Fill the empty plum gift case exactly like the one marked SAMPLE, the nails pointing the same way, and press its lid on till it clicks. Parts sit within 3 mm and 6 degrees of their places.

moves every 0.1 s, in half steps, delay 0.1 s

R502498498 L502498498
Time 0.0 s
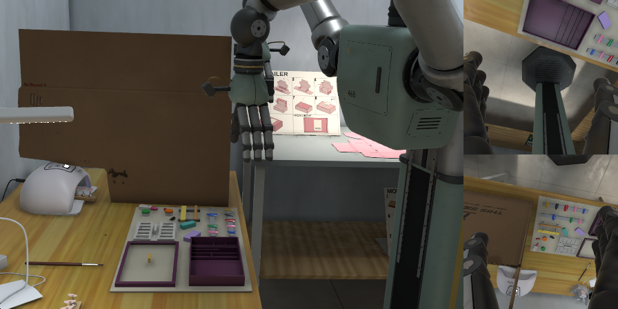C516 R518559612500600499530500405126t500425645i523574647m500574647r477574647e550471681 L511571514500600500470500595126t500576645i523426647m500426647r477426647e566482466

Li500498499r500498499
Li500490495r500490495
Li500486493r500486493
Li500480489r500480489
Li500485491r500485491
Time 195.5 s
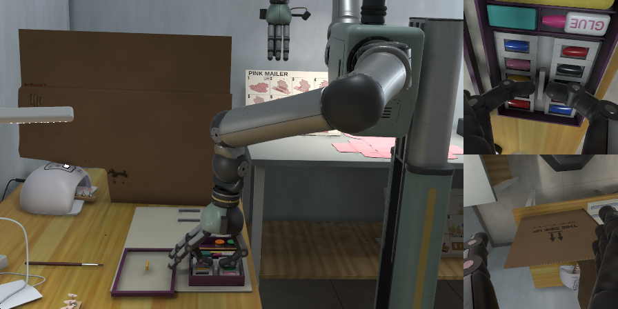C516 R537536667500600500498500400126t500425645i523574647m500574647r477574647e595468720 L497639512488599500599512506011t500515628i523402633m500486630r477403633e553539465

Li500497497r500496497
hold
hold
L502490500
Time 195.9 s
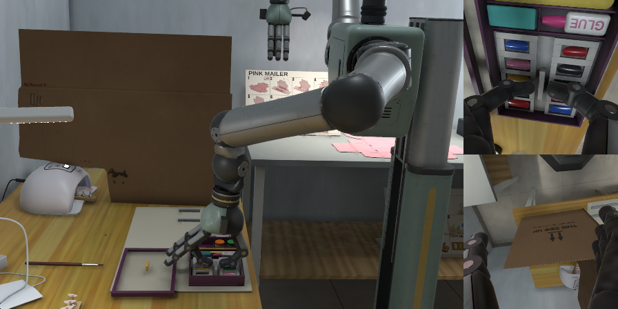C516 R537536667500600500498500400126t500425645i523574647m500574647r477574647e595468720 L497639512488599500599512506012t500516629i523398630m500486631r477397629e553539465

L500480502t500501500m500498500
L496480516500506500500t500505500m500495500
L491486533500512500500t500506500m500494500
L483490556500518500500
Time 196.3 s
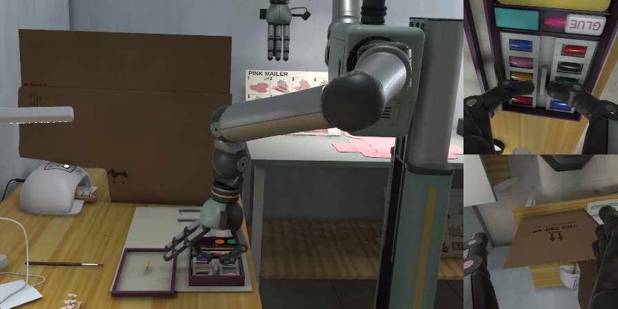C516 R537536667500600500498500400126t500425645i523574647m500574647r477574647e595468720 L496636514488599500599512503016t500518629i523398629m500484631r477398629e551539466

L475492572498522498500
L473496584498526498500
L471496590500530500500
L471498590500530500500e425502559
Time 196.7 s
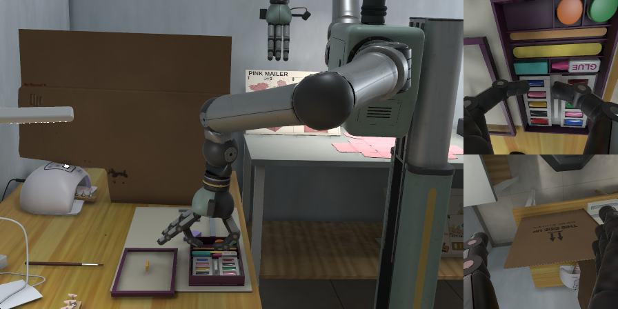C516 R537536667500600500498500400126t500425645i523574647m500574647r477574647e595468720 L490635530489599502598511485024t500521629i523398629m500480631r477398629e536540474

L471500590500530500500e426500565
L472500586500528500500
L476502577500526498500
L482502562500520500500
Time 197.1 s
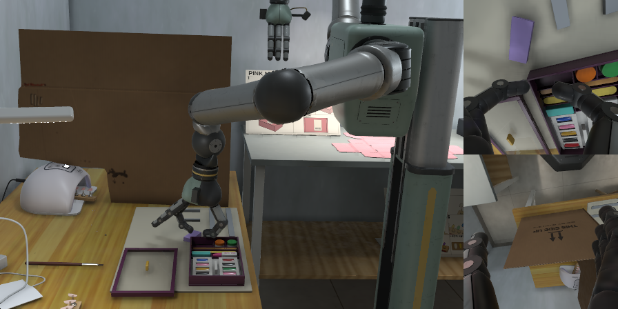C516 R537536667500600500498500400126t500425645i523574647m500574647r477574647e595468720 L483635549491599504593510464024t500522629i523398629m500480631r477398629e522541487

L486500542500514500500
L494500519
hold
hold
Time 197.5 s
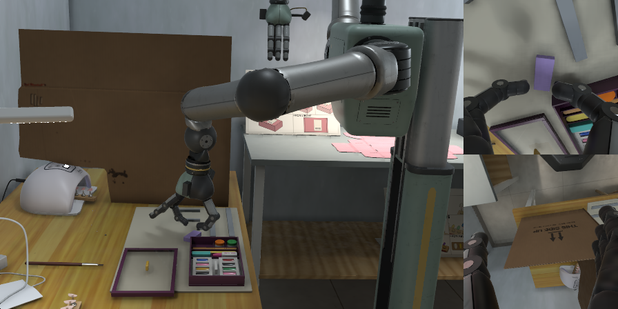C516 R537536667500600500498500400126t500425645i523574647m500574647r477574647e595468720 L481636557492600504589509456024t500522629i523398629m500480631r477398629e518542492

hold
L502498500
hold
L502502500
L502512498500502502500
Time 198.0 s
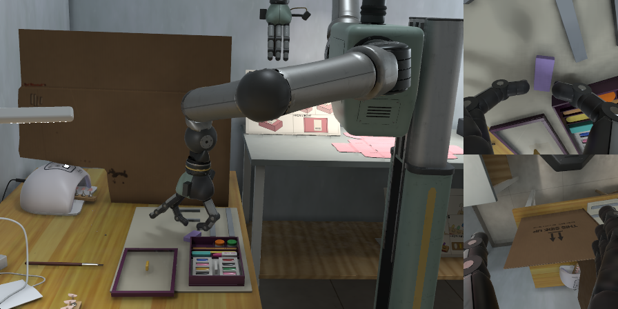C516 R537536667500600500498500400126t500425645i523574647m500574647r477574647e595468720 L481636557492600504589509456024t500522629i523398629m500480631r477398629e518542492

L502518498
L502520498500502500500
L502518500
L502512500
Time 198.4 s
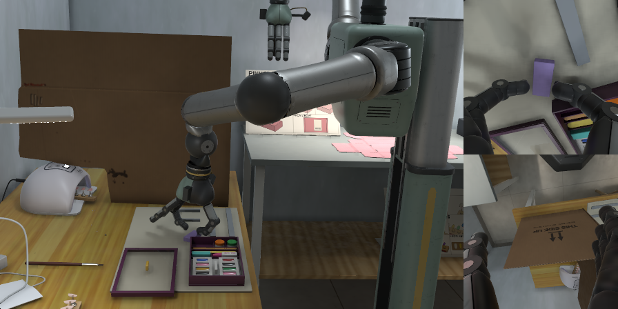C516 R537536667500600500498500400126t500425645i523574647m500574647r477574647e595468720 L481640557491600504589510455024t500522629i523398629m500480631r477398629e518544492

L502506500
hold
hold
Lt500497500m500502500
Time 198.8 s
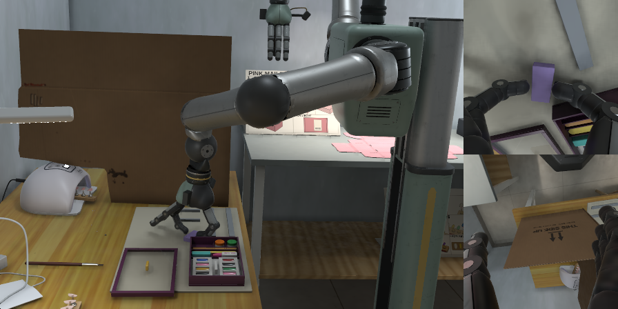C516 R537536667500600500498500400126t500425645i523574647m500574647r477574647e595468720 L481641557491600504589510455024t500522629i523398629m500480631r477398629e518545493

Lt500493500m500505500
Lt500494500
Lm500505500
Lt500501499i500500501m500503499
Lt500500498i500503503m500504497r500503502
Li500505504r500504504
